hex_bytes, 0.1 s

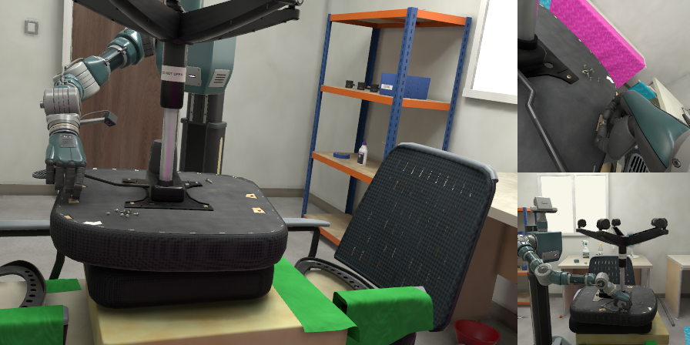R -354 325 1062, 3 100 -8, 44 -9 -89, 4, tips 18 33 106, 18 60 108, 6 44 73, -10 41 66, -21 40 60. Camera 1144, 2 21 98, 99 -11 0

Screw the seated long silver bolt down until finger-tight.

800800800800800800F757D980E8008347E27F4800800800800800800800800800
